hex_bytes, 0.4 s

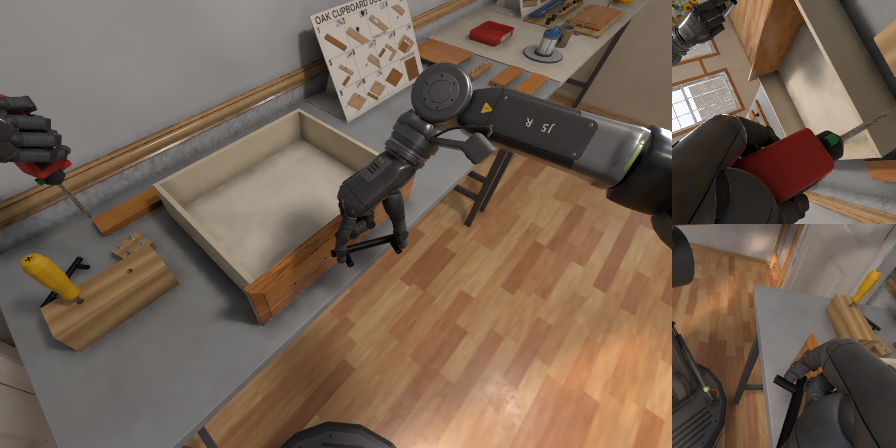R 49 392 281, 6 96 -27, -95 -3 -31, 58, tips 17 -4 125, 15 91 126, 7 45 63, -10 43 56, -22 41 51. L -425 279 394, -1 56 83, -96 -24 15, 15, tips 21 -32 123, 25 -75 126, 5 -50 112, -10 -38 102, -21 -41 100. Base. Head 5 48. Camera 583, 0 77 64, 100 0 0

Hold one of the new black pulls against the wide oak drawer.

8018018008008008008DE7ED7FF80A8008008008008008008008008008008008008038047FD800800800FE68008008008008008008008008008008008008008008007FA82F77E800800
